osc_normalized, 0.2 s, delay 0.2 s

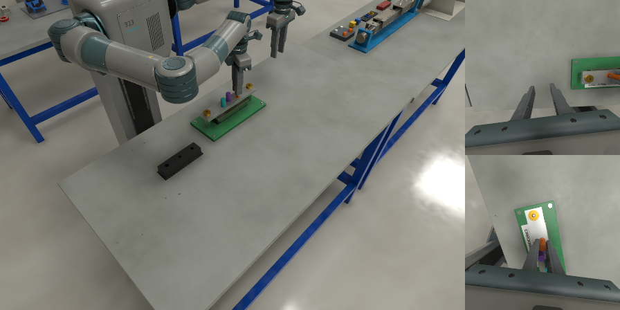R 442 142 111, 0 0 -100, 89 -46 0, 17. L 461 381 168, 0 0 -100, -2 -100 0, 40. Base. Camera 1040 -630 843, -41 51 -75, 78 63 0

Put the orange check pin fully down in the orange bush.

[0.000, 0.001, -0.029, 0.000, 0.000, 0.000, 0.87, 0.000, 0.000, 0.000, 0.000, 0.000, 0.000, 0.37, 0.000, 0.000, 0.000]
